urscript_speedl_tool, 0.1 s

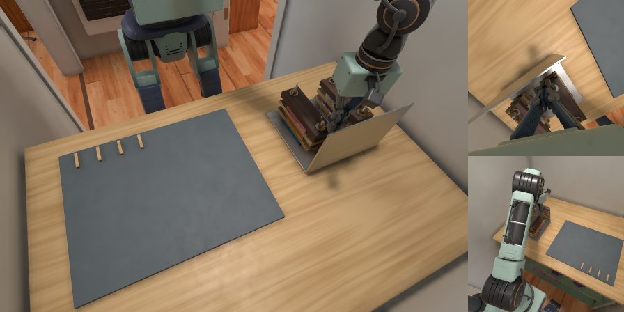R 265 466 391, 0 100 0, -100 0 -8, 0. Base. Camera 605, 4 84 53, 100 -5 0

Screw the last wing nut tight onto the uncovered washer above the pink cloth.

speedl(in_tool([-0.049, 0.039, -0.033, -0.04, 0.01, -0.22]), a=5)
rq_move(203)
set_base([0.000, 0.000, 0.00])
